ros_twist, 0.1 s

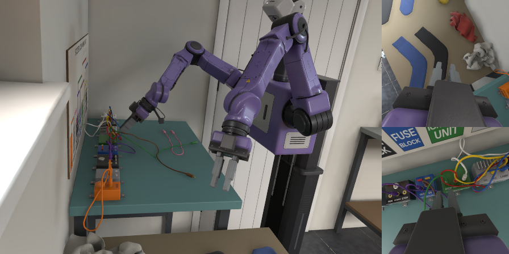R 621 -183 915, 64 -7 -77, -12 -99 -1, 16. L 466 445 993, 34 42 -84, 77 -64 -1, 20. Base. Camera 777 1058 1349, -32 -90 -31, -95 30 11

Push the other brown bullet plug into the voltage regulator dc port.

right_twist: {linear: {x: -0.119, y: 0.160, z: 0.049}, angular: {x: 0.23, y: 0.99, z: -0.54}}
right_gripper: {position: 0.020}
left_twist: {linear: {x: 0.000, y: 0.000, z: 0.000}, angular: {x: 0.00, y: 0.00, z: 0.00}}
left_gripper: {position: 0.020}
cmd_vel: {linear: {x: 0.000, y: 0.000}, angular: {z: 0.00}}
